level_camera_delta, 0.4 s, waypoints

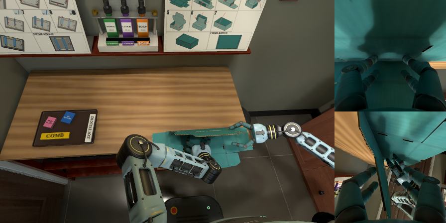R 350 747 286, -88 48 5, 9 28 -96, 55, tips 18 -36 131, 19 35 131, -19 35 131, -19 -36 131. L 190 827 287, -6 63 77, -100 0 -8, 49, tips 19 33 131, 19 -33 131, -19 -33 131, -19 33 131. Base. Camera 1637, 5 88 47, 100 -6 0

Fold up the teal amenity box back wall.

R498469569460509500499t501501499m500500500r500500500 L500508499499500500502t501499500i500498501m500500500r500500500 B500500500
